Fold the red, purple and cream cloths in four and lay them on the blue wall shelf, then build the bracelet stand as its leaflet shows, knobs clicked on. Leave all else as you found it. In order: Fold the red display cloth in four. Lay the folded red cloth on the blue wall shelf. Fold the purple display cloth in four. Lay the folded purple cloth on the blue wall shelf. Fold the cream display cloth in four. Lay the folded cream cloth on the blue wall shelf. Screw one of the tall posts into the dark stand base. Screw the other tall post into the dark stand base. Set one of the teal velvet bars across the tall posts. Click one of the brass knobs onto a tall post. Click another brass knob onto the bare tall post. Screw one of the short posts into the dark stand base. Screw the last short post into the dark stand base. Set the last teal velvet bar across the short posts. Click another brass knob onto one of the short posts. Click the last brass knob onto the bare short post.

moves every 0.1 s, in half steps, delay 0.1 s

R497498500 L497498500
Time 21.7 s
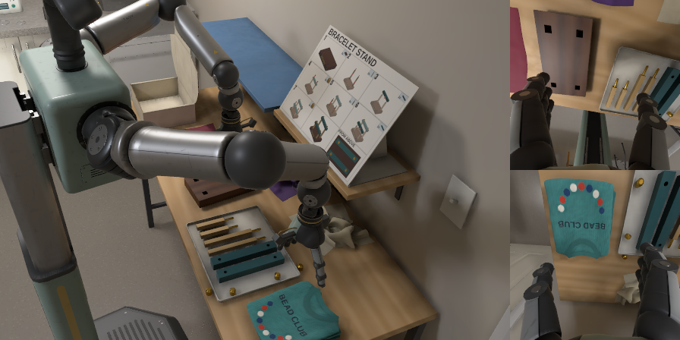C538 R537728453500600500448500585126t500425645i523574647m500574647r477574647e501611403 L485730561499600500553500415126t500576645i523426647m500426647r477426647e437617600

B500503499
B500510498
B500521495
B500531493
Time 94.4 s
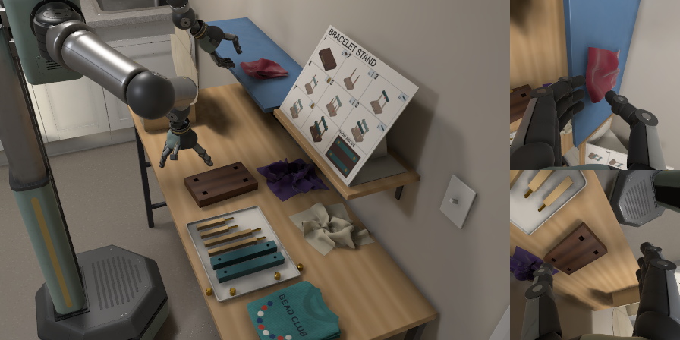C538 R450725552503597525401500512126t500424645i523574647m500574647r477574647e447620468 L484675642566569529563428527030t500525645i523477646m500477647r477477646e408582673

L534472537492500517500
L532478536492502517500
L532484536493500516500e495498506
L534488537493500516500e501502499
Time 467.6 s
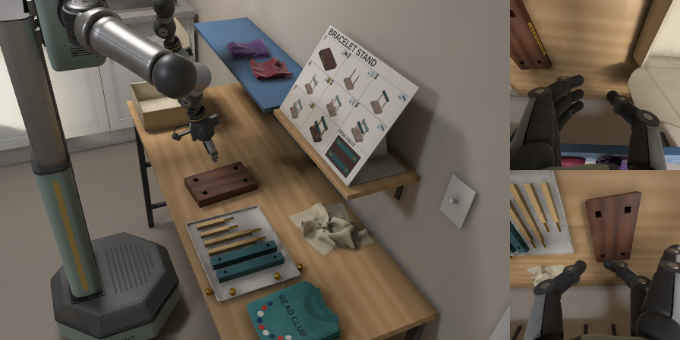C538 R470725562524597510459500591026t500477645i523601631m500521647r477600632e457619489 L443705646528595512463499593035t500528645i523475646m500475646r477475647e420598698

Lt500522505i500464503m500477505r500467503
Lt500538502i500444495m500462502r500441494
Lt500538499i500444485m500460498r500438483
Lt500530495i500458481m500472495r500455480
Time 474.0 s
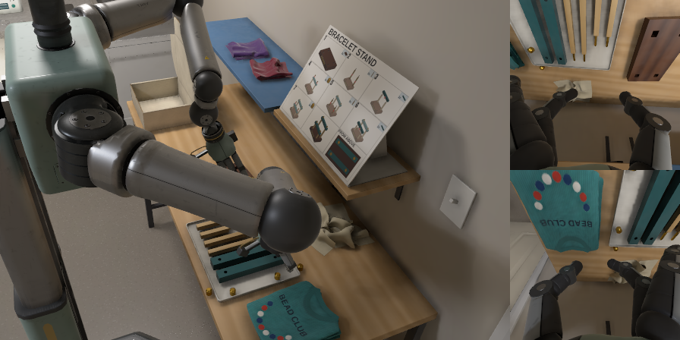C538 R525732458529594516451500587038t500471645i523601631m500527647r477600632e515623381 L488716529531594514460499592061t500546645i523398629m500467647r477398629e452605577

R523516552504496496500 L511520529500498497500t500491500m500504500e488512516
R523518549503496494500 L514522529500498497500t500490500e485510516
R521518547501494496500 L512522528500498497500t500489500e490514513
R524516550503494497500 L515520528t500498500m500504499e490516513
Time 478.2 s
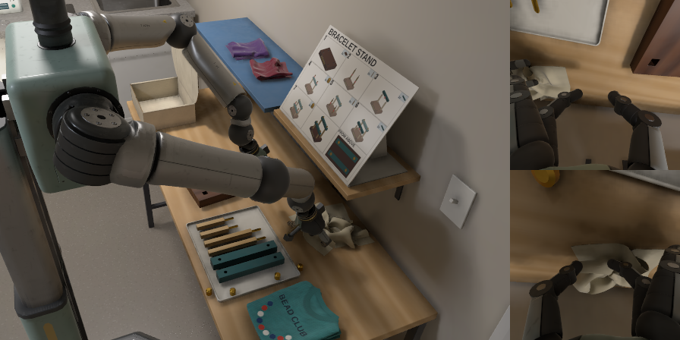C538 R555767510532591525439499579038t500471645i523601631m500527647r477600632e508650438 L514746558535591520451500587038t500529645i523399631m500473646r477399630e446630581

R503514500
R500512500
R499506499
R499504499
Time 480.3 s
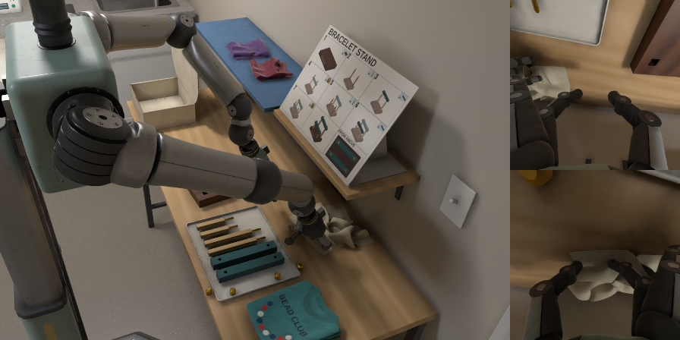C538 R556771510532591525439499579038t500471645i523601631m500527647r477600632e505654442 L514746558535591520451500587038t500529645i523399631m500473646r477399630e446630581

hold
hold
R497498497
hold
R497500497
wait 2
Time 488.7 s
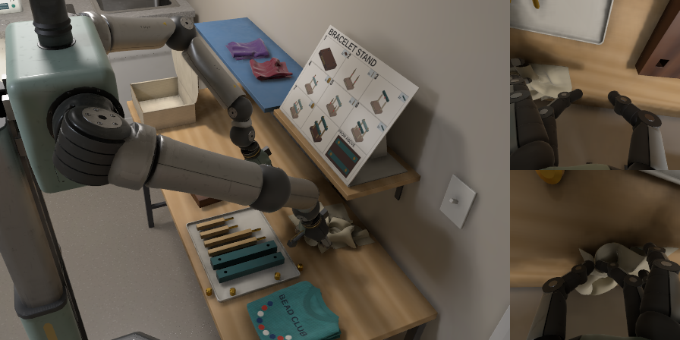C538 R557768507529589534437491577000t500490644i523577645m500508645r477577645e508652434 L517749558537591517452503588038t500529645i523399631m500473646r477399630e446631581

R505478474519496507500m500492496 L517520491
R505482472519496507500e513492452 L518520487
R506484470519496507500 L519522482
R506484473519496507500 L521524484
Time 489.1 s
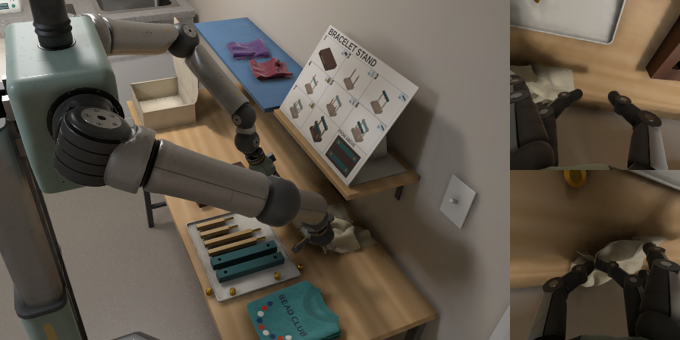C538 R559763502524585546435479573000t500490644i523577645m500508645r477577645e512649421 L521754556538591517452504588038t500529645i523399631m500473646r477399630e448635578

R505488474519496507500 L521522484e523518464
R502492480519494507500 L519520482
R501492484517496505500t500505498 L522518482
R498494493510498504500 L522518482
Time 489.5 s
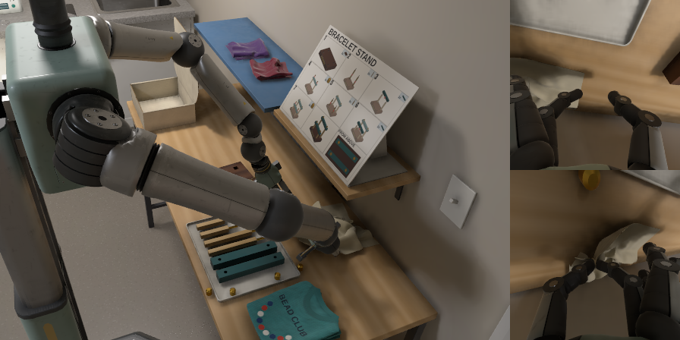C538 R560761498519579558434466567000t500491644i523577645m500508645r477577645e513650412 L526759552538591517452503588038t500529645i523399631m500473646r477399630e452639571

R498496496506500503500 L521516481
R499496499504500501500 L521514481
R499498499503500500500 L519512485
R497498500503500500500 L514508485
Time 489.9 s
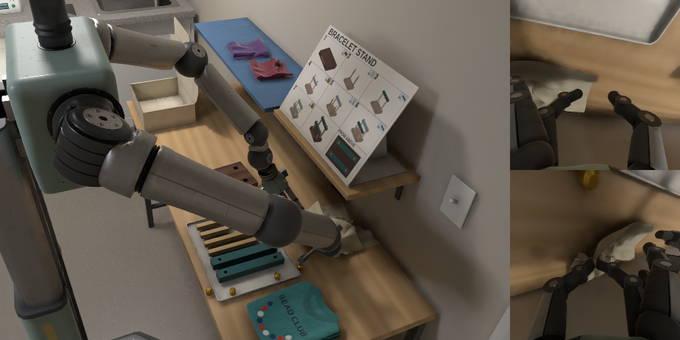C538 R560760497517576562434462565000t500491644i523577645m500508645r477577645e512651409 L531763548538591517452504588038t500529645i523399631m500473646r477399630e455644564

R497498500 L511504488
L507502493
hold
hold
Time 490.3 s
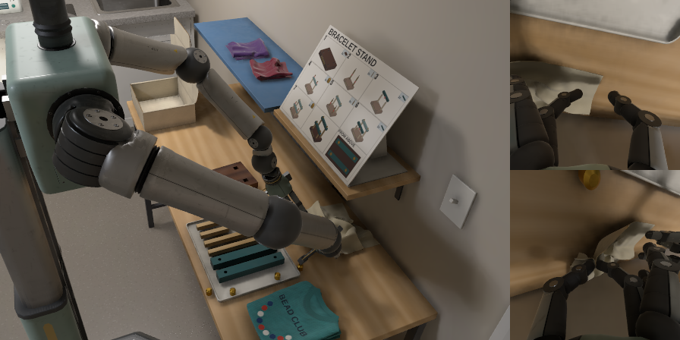C538 R560761497517576563435461565000t500491644i523577645m500508645r477577645e512651409 L534764546538591517453503588038t500529645i523399631m500473646r477399630e457646560

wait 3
R496496502
L497498503
hold
hold
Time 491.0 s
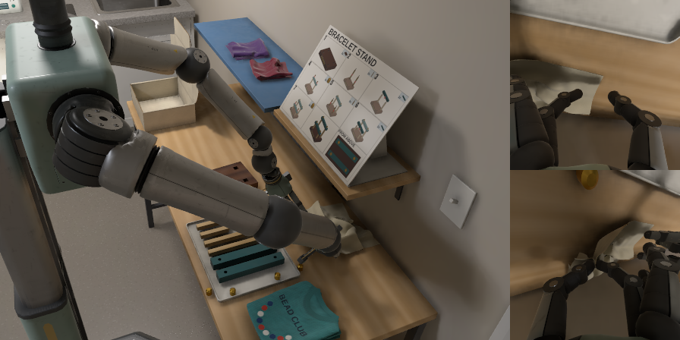C538 R560760497517576563435461565000t500491644i523577645m500508645r477577645e512651409 L534764546538591517453503588038t500529645i523399631m500473646r477399630e457646560

L497498500499500501500
hold
L498498496
L500500494499502499500
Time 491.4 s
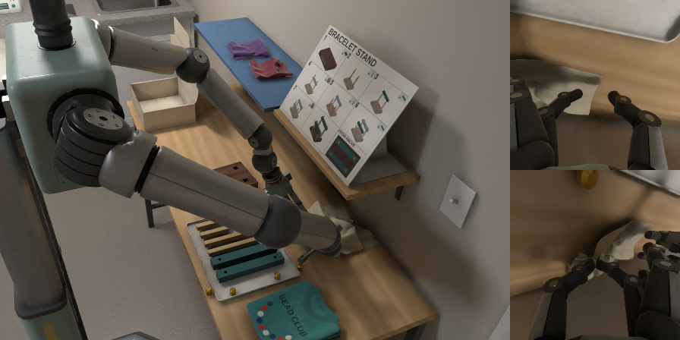C538 R560760497517576563435461565000t500491644i523577645m500508645r477577645e512651409 L534764547537591516452504588038t500529645i523399631m500473646r477399630e457646560

R497498500 L501500493500506500500
L503502491500510500500
L507504487501514499500
L508506486501516499500
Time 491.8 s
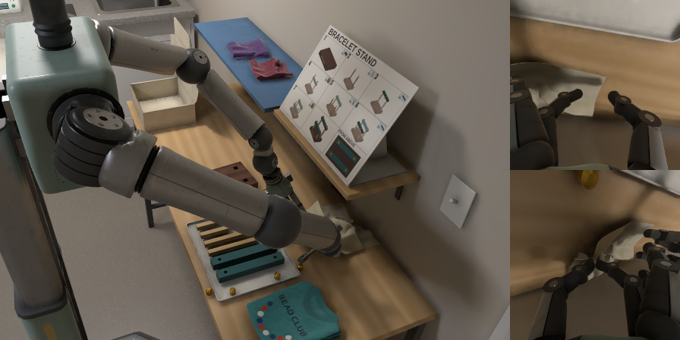C538 R560760497517576563435461565000t500491644i523577645m500508645r477577645e512651409 L535764545538591514456504590038t500529645i523399631m500473646r477399630e457646559

L508508486500518500500
L508510488500518500500
L505510494500512500500
L504512496500508500500e495522485
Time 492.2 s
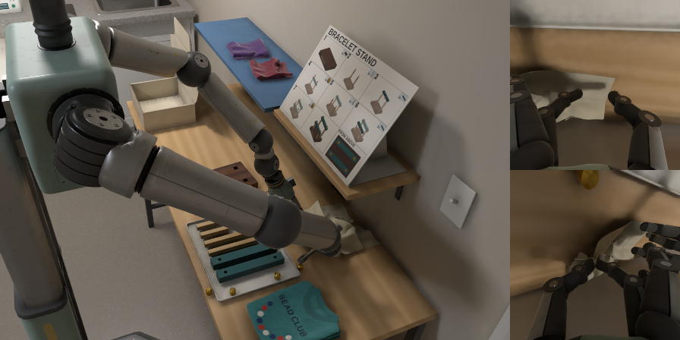C538 R560760497517576563435461565000t500491644i523577645m500508645r477577645e512651409 L537767542540591510468504595038t500529645i523399631m500473646r477399630e458648556

L501512496
L499512499
L501506499
hold
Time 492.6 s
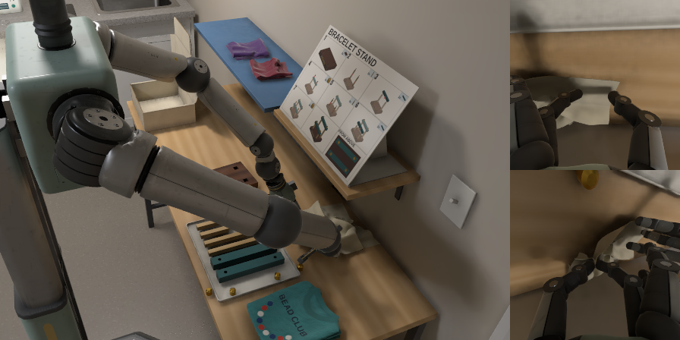C538 R560760497517576563435461565000t500491644i523577645m500508645r477577645e512651409 L538770541540591508472504596038t500529645i523399631m500473646r477399630e457651554

L497500500
hold
hold
hold
L496500502
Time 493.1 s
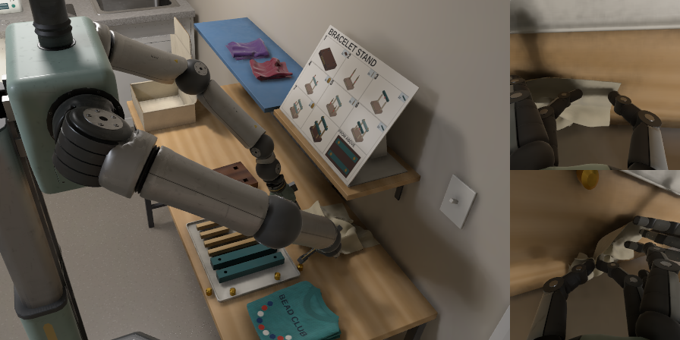C538 R560760497517576563435461565000t500491644i523577645m500508645r477577645e512651409 L538770541540591508472504596038t500529645i523399631m500473646r477399630e457652553

hold
L497502500
L497502500
hold
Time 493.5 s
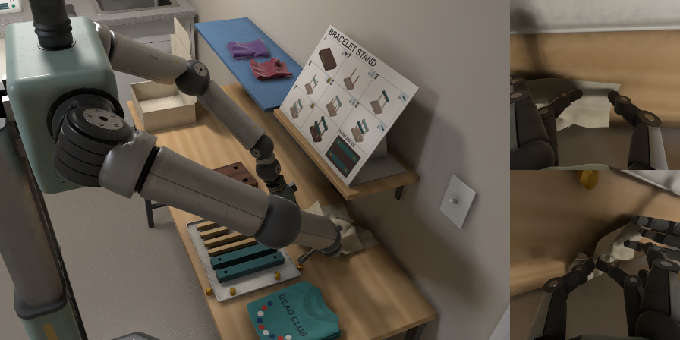C538 R560760497517576563435461565000t500491644i523577645m500508645r477577645e512651409 L538771541540591509471503596038t500529645i523399631m500473646r477399630e457652553

L497498500
hold
hold
hold
L497500500
hold
L497500500
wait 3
L497502500t500499500
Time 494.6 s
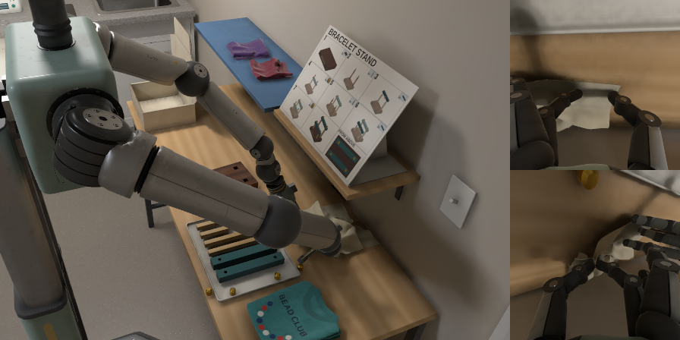C538 R560760497517576563435461565000t500491644i523577645m500508645r477577645e512651409 L538772541540591509471503596038t500529645i523399631m500473646r477399630e457653552

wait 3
L497504497t500497500i500498498m500503500
Lt500494500m500506500
Lt500490500m500510500
L497502497t500489500m500506500
Lt500495499i500498498m500506498r500499499
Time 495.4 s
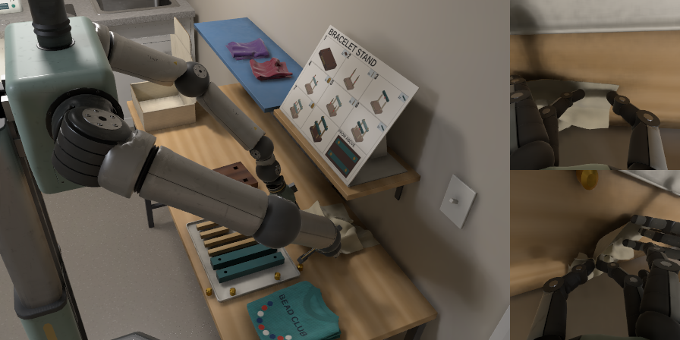C538 R560760497517576563435461565000t500491644i523577645m500508645r477577645e512651409 L538772542540591509471503596030t500526645i523400631m500479646r477399630e457653552

Lt500490497i500501501m500515495r500502502
Lt500485494i500504503m500523490r500505505
Lt500486495i500506505r500508506
Lt500489497i500507505m500513495r500507505
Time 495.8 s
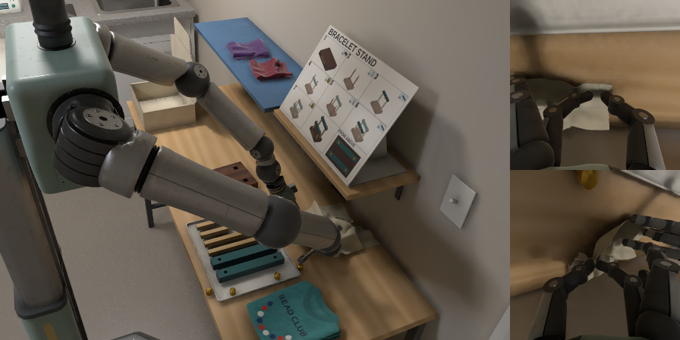C538 R560760497517576563435461565000t500491644i523577645m500508645r477577645e512651409 L538772541540591509471503596004t500515642i523402633m500494642r477401633e457653552

Lt500492497i500507505r500507505
Lt500506504i500492493m500487507r500491493
Lt500506503i500491493m500487506
Li500491492
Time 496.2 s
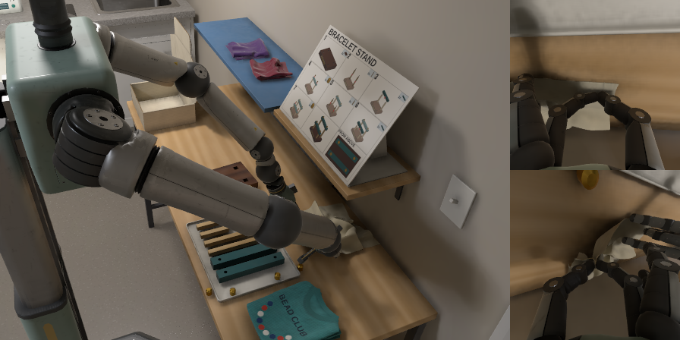C538 R560760497517576563435461565000t500491644i523577645m500508645r477577645e512651409 L538772541540591509472503596000t500512642i523407637m500497642r477407637e457653552

Lt500505502i500495496
L497498500t500505502
hold
Lt500505502
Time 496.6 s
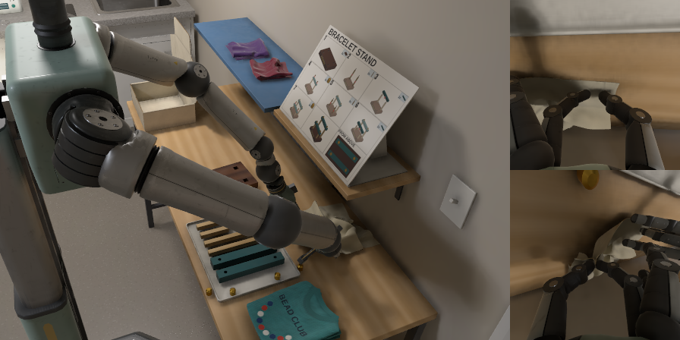C538 R560760497517576563435461565000t500491644i523577645m500508645r477577645e512651409 L539772541540591508472504596012t500515644i523397629m500486647r477398630e457653552

L497498503
R496498504504500501500 L496494504t500505502
R495500506509500503500 L496492504t500504502
R493500507510500504500 L496490502t500501501
R495500506507500504500 L496490502t500498499
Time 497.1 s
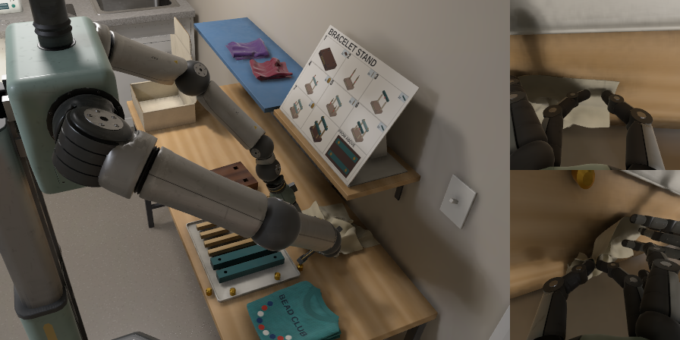C538 R560761498516574566435458563000t500491644i523577645m500508645r477577645e512652409 L538771541540591509471503596016t500520646i523397629m500485647r477398630e457653553

L496492502
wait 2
Lt500499500
Lt500501500m500498500
R496498502501500499500 Lt500504500m500495500
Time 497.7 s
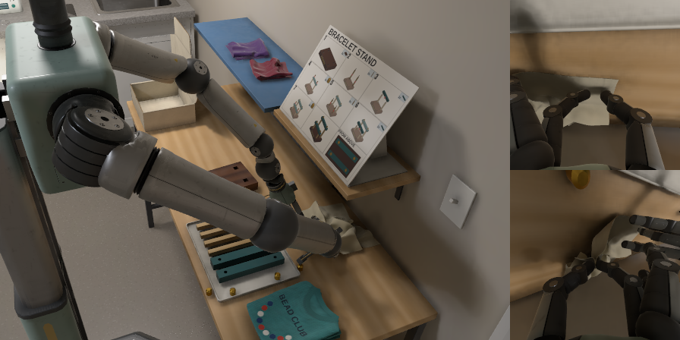C538 R560761499515572567436455562000t500491644i523577645m500508645r477577645e511654409 L538770541540591509471504596014t500517645i523397629m500485647r477398630e457652554

R497498503503500500500 Lt500508500m500492500
R496498504504500501500 Lt500510500m500490500
R496498504504500501500 L496498502t500508500m500492500
R494500503504500501500
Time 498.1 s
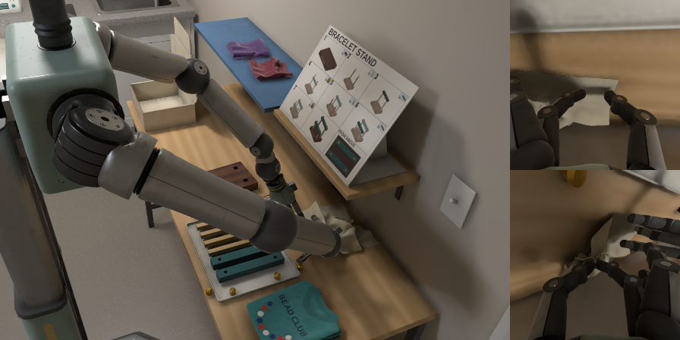C538 R559761499515571569436454561000t500491644i523577645m500508645r477577645e510654409 L538770541540591508471504596031t500525645i523397629m500477647r477398630e457652554

R496500504506500503500 L494498500
R495500506506500503500
R495498506506500503500
L497498500
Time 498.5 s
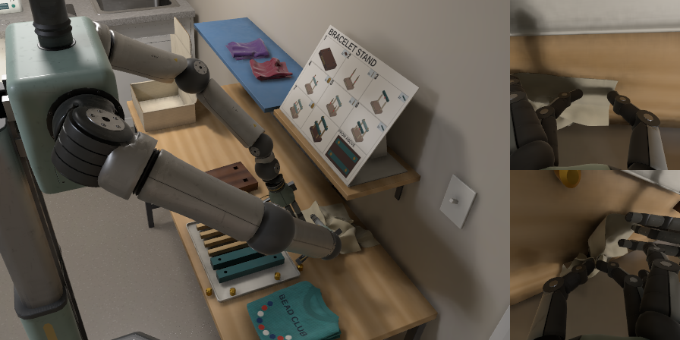C538 R559761501514568572437450559000t500491644i523577645m500508645r477577645e509656410 L538770541540591509471503596037t500528645i523397629m500473647r477398630e457652554

R496498502503500500500
hold
R496498502501500501500
hold
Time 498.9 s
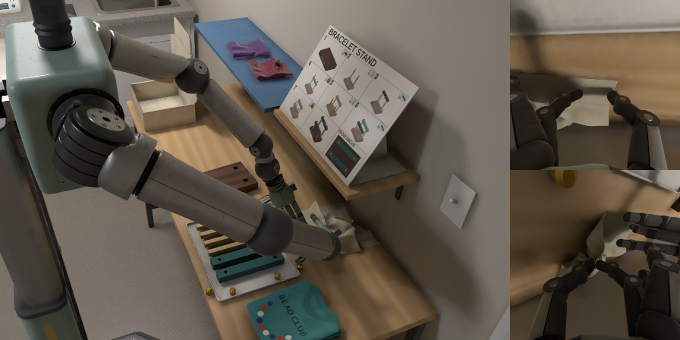C538 R559761501513567573437449558000t500491644i523577645m500508645r477577645e509657410 L538770541540591509471504596037t500528645i523397629m500473647r477398630e457652554

R497498500
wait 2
L496500502
L496502502
L497504500
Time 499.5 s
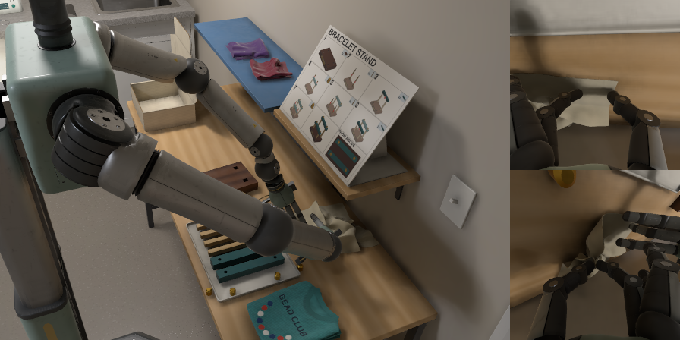C538 R559761501513567573438448558000t500491644i523577645m500508645r477577645e509657410 L538771541540591509471504596037t500528645i523397629m500473647r477398630e457652554

L499504499
L497502500
L496502502
hold
Lt500501500
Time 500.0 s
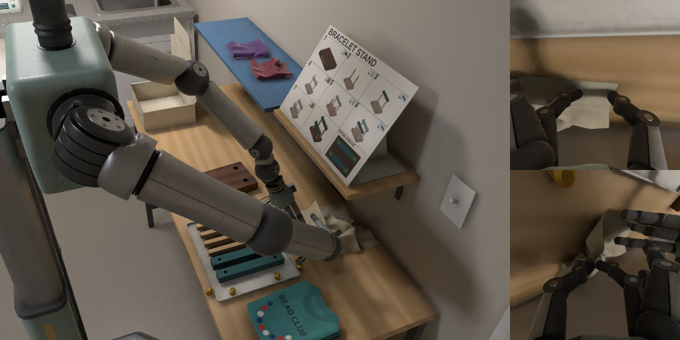C538 R559761501513567573438448558000t500491644i523577645m500508645r477577645e509657410 L538772541540591509471503596037t500528645i523397629m500473647r477398630e457653553

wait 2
Lt500502500
L497502500
hold
L496504502
Lt500502501
hold
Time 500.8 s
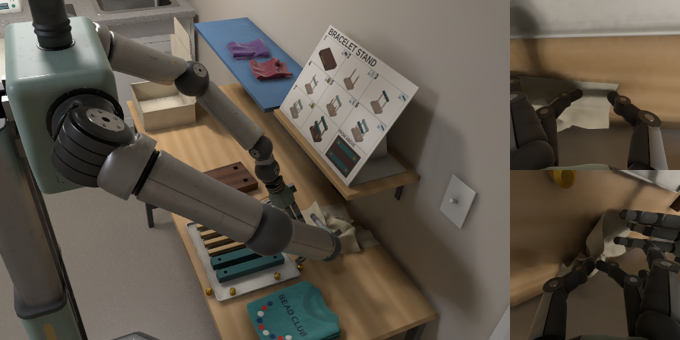C538 R559761501513567573437448558000t500491644i523577645m500508645r477577645e509658410 L538772541540591509471503596037t500528644i523397629m500473647r477398630e457653553

hold
Lt500503501
L497506500
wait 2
Lt500503502
L496508502
hold
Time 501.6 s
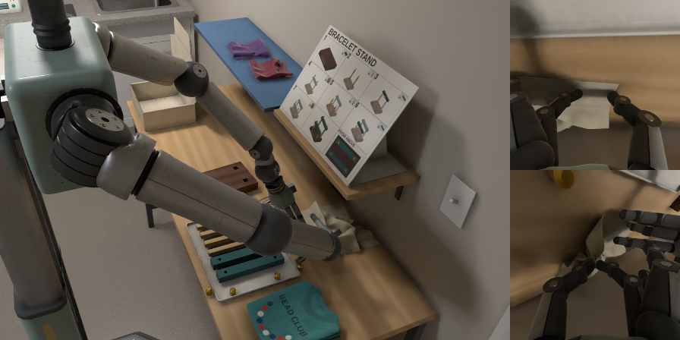C538 R558761501513567573437448558000t500491644i523577645m500508645r477577645e509658410 L538772541540591509471503596037t500528645i523397629m500473647r477398630e457653552

hold
Lt500500501m500502500
Lt500495500m500505500
Lm500509500
Lt500495500m500505500
Lt500495500m500505500
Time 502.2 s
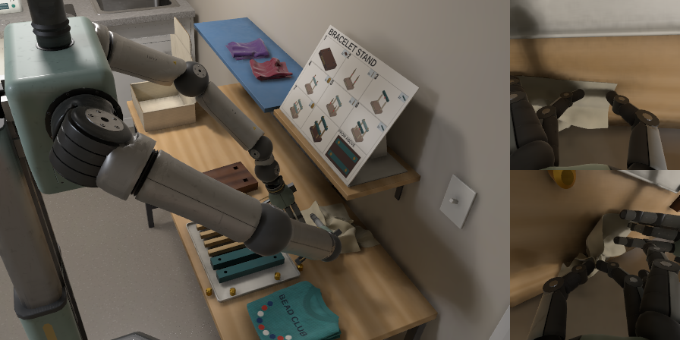C538 R558761501513567573437448558000t500491644i523577645m500508645r477577645e509658411 L538772542540591510471502596030t500526645i523397629m500478647r477398630e457653552

Lm500504500
Lt500495500
hold
hold
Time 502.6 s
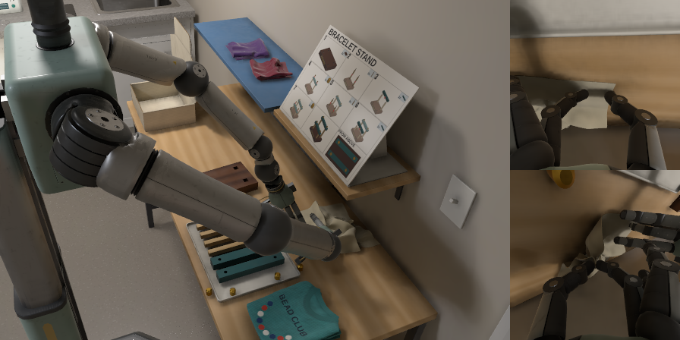C538 R558761501513567573437448558000t500491644i523577645m500508645r477577645e509658411 L537772542540591510471502596023t500524645i523397629m500483647r477398629e457653552

Lt500495500
hold
Lt500495500
Lt500495498i500501501m500509497r500501500
Lt500489496i500504504m500518493r500504503
Lt500484494i500507506m500523489r500506505
Lt500486495i500507506m500517492r500506505
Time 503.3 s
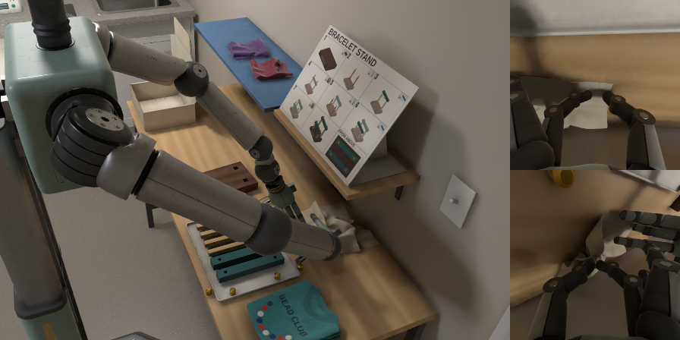C538 R558761501513567573438448558000t500491644i523577645m500508645r477577645e509658410 L538772542540591510471502596010t500519644i523398630m500492644r477400631e457653552

Lt500503503i500497497m500485506r500496497
Lt500506504
L496504496i500496496
Li500496496
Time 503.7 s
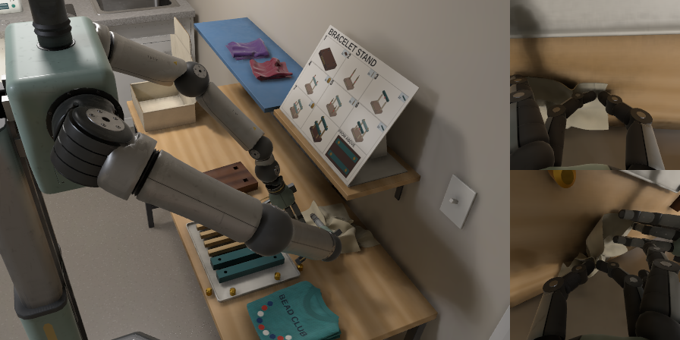C538 R559761501513567573437448558000t500491644i523577645m500508645r477577645e509657410 L538772542540591509471503596006t500514643i523401633m500491645r477399631e457653552

Lt500506503
Li500496496
Lt500506503
Lt500506503
Lt500507503
Li500494494
Lt500508503
Li500496496
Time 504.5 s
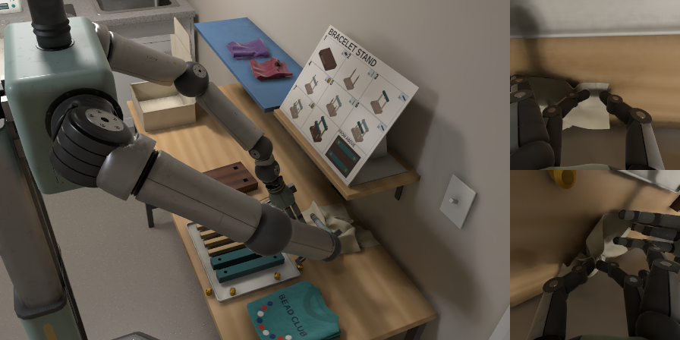C538 R558761501513567573437448558000t500491644i523577645m500508645r477577645e509658410 L538772541540591509471503596014t500516644i523401633m500485647r477398629e457653552

Lt500508503i500496496
hold
L494510503497500500500t500509503i500496496
L494508503496502499500
L493508504493504499500
L495508506490504499500t500509503
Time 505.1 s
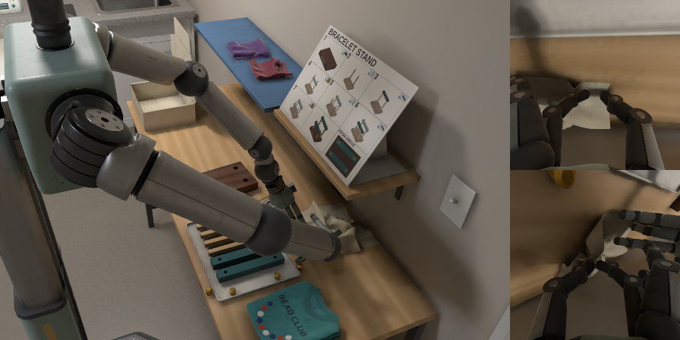C538 R558761501513567573437448558000t500491644i523577645m500508645r477577645e509658410 L538772541541591507472505596015t500517645i523402633m500485647r477398629e457653553

L495508506487506496500i500496496
L495506506486506495500
L493506507484506496500
L495506506483508495500
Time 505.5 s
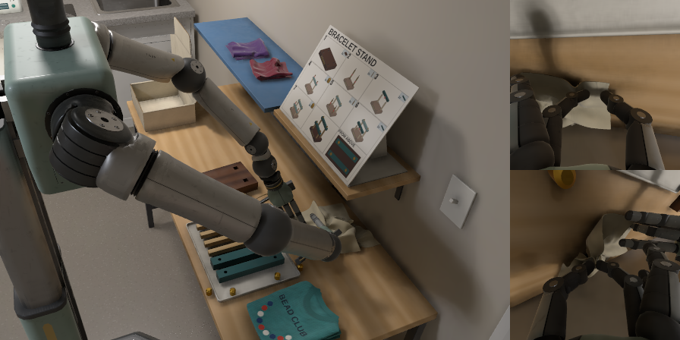C538 R558761501513567573437448558000t500491644i523577645m500508645r477577645e509658410 L538771541543590498476514596015t500517645i523402633m500485647r477397629e455653558

L495506506483508495500i500494494
L495506506483508495500t500509503
L494506503487506496500i500496496
L494506503489506498500i500496496
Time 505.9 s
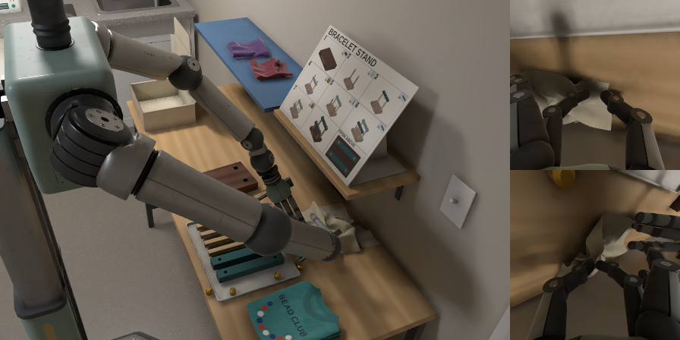C538 R558761501513567573437448558000t500491644i523577645m500508645r477577645e509658410 L537771542546588485482525595015t500517645i523401632m500485647r477397629e451654562

L496506502491504497500t500509502
Li500496496
hold
hold
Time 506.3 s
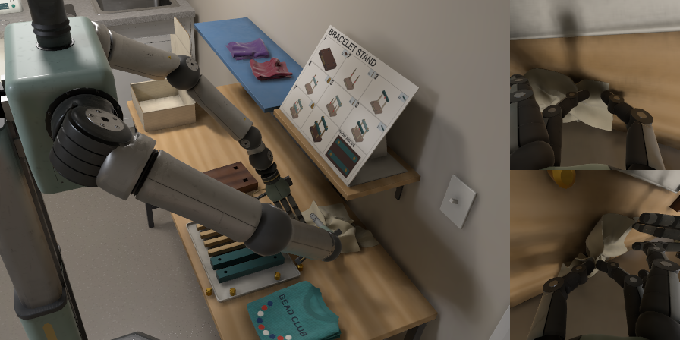C538 R558761501513567573437448558000t500491644i523577645m500508645r477577645e509658410 L537770542547586481484530594016t500518645i523402633m500485647r477397629e450654564

Lt500505501i500498498m500495500
Lm500493501
Lm500490502
Lm500490502
Lm500490502
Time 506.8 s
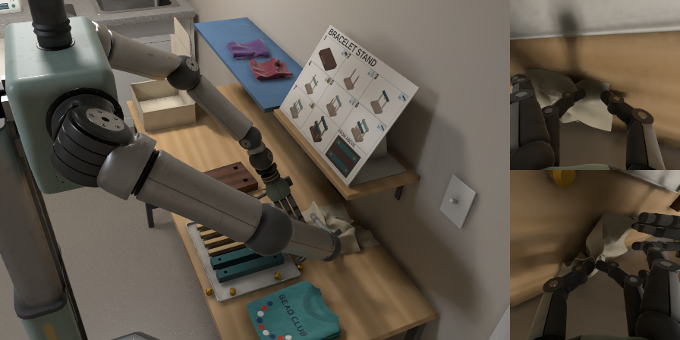C538 R559761501513567573437448558000t500491644i523577645m500508645r477577645e509658410 L537771542547586481484530594023t500518644i523403634m500477648r477397629e450654564

Lm500491501
Lm500492500
Lm500493500
Lm500493500
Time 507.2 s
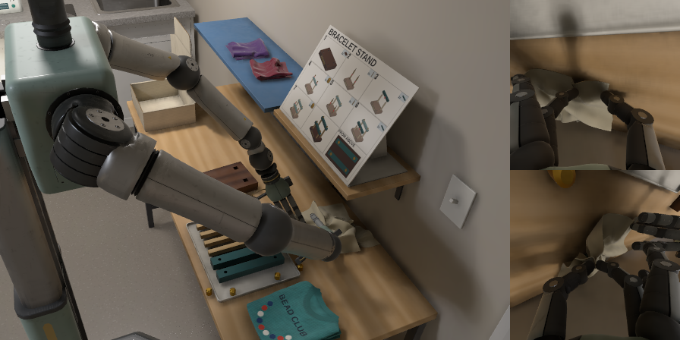C538 R558761501513567573437448558000t500491644i523577645m500508645r477577645e509658410 L537771542547586481484530594034t500518644i523404634m500466649r477397629e450654564

Lm500493499
Lm500493499
Lm500493499
Lm500493499
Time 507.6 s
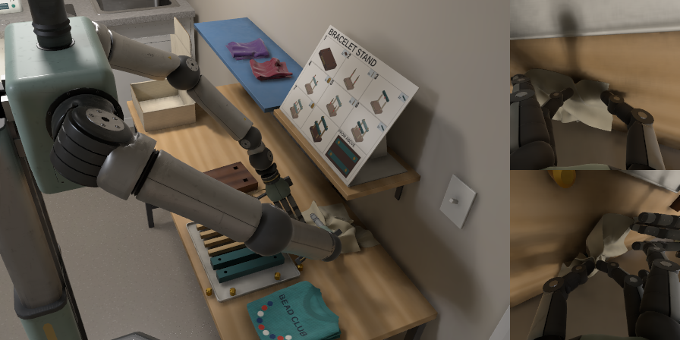C538 R559761501513567573437448558000t500491644i523577645m500508645r477577645e509658410 L537771542547586481484530594042t500518644i523404634m500458648r477397629e450654564

Lm500493499
L497506500501500501500m500493499
L496506499503498503500m500494499
L496506499506496503500
